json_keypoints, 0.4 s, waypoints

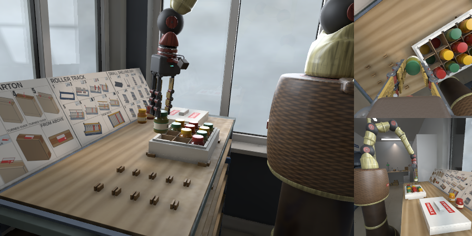R 523 240 200, 8 -2 -100, -33 -94 0, 40. Base. Camera 102 972 395, 43 -87 -26, -89 -46 6
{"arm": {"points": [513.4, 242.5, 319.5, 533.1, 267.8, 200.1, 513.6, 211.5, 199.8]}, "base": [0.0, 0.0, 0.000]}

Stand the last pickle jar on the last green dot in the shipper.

{"arm": {"points": [471.7, 167.3, 304.8, 495.1, 182.5, 185.3, 465.4, 140.3, 185.2]}}
